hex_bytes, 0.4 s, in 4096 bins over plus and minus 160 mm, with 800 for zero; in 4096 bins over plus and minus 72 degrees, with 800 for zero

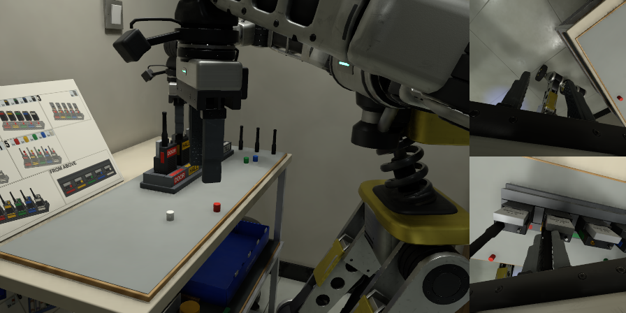R -137 226 1018, 0 100 0, -7 0 100, 14. L -31 141 447, 0 100 0, -32 0 95, 54. Base. Camera 1180, 1 28 96, 100 -4 0

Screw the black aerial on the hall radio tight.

7F481F80D7FD7F5DADEB180080080080080080081E800800800
